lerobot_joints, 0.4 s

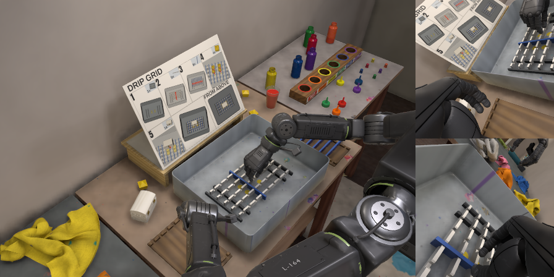R joints 36 23 -52 88 62 -62 -45, 491 -11 66, 11 1 -99, 10 100 2, 5, tips 12 27 104, 13 52 105, 5 37 59, -9 35 51, -18 33 47. L joints 98 79 -124 119 64 -31 22, 450 294 161, 0 0 -100, -87 49 0, 44, tips 12 -11 104, 20 -67 105, 5 -68 105, -8 -34 55, -18 -33 50. Torso joints 804. Base. Camera 14 691 1060, 50 -51 -70, -71 -70 0
{"right_j1.pos": 35.9, "right_j2.pos": 22.8, "right_j3.pos": -52.1, "right_j4.pos": 88.2, "right_j5.pos": 62.4, "right_j6.pos": -62.2, "right_j7.pos": -45.1, "right_grip.pos": 7, "right_thumb_x.pos": 12.4, "right_thumb_y.pos": 26.5, "right_thumb_z.pos": 104.3, "right_index_x.pos": 13.0, "right_index_y.pos": 52.3, "right_index_z.pos": 105.3, "right_middle_x.pos": 5.4, "right_middle_y.pos": 36.5, "right_middle_z.pos": 58.6, "right_ring_x.pos": -8.6, "right_ring_y.pos": 34.7, "right_ring_z.pos": 51.5, "right_little_x.pos": -18.0, "right_little_y.pos": 33.0, "right_little_z.pos": 47.1, "left_j1.pos": 98.1, "left_j2.pos": 79.4, "left_j3.pos": -123.7, "left_j4.pos": 119.3, "left_j5.pos": 63.6, "left_j6.pos": -31.3, "left_j7.pos": 22.2, "left_grip.pos": 55, "left_thumb_x.pos": 12.4, "left_thumb_y.pos": -11.0, "left_thumb_z.pos": 104.5, "left_index_x.pos": 20.1, "left_index_y.pos": -67.4, "left_index_z.pos": 105.2, "left_middle_x.pos": 4.9, "left_middle_y.pos": -68.0, "left_middle_z.pos": 105.3, "left_ring_x.pos": -8.0, "left_ring_y.pos": -34.1, "left_ring_z.pos": 55.3, "left_little_x.pos": -17.6, "left_little_y.pos": -32.5, "left_little_z.pos": 50.1, "t1.pos": 803.6, "forward.pos": 0.0, "left.pos": 0.0, "turn_left.pos": 0.0}

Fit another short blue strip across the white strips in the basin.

{"right_j1.pos": 31.4, "right_j2.pos": 36.0, "right_j3.pos": -43.8, "right_j4.pos": 110.0, "right_j5.pos": 56.7, "right_j6.pos": -67.2, "right_j7.pos": -20.2, "right_grip.pos": 6, "right_thumb_x.pos": 12.5, "right_thumb_y.pos": 26.2, "right_thumb_z.pos": 104.3, "right_index_x.pos": 13.0, "right_index_y.pos": 52.5, "right_index_z.pos": 105.4, "right_middle_x.pos": 5.4, "right_middle_y.pos": 36.5, "right_middle_z.pos": 60.5, "right_ring_x.pos": -8.6, "right_ring_y.pos": 33.5, "right_ring_z.pos": 54.9, "right_little_x.pos": -17.7, "right_little_y.pos": 33.3, "right_little_z.pos": 48.5, "left_j1.pos": 98.1, "left_j2.pos": 79.4, "left_j3.pos": -123.7, "left_j4.pos": 119.2, "left_j5.pos": 63.6, "left_j6.pos": -31.3, "left_j7.pos": 22.2, "left_grip.pos": 55, "left_thumb_x.pos": 12.4, "left_thumb_y.pos": -11.1, "left_thumb_z.pos": 104.5, "left_index_x.pos": 20.1, "left_index_y.pos": -67.5, "left_index_z.pos": 105.2, "left_middle_x.pos": 4.9, "left_middle_y.pos": -68.0, "left_middle_z.pos": 105.3, "left_ring_x.pos": -8.0, "left_ring_y.pos": -34.2, "left_ring_z.pos": 54.9, "left_little_x.pos": -17.8, "left_little_y.pos": -33.0, "left_little_z.pos": 49.7, "t1.pos": 803.6, "forward.pos": 0.0, "left.pos": -0.1, "turn_left.pos": 0.0}
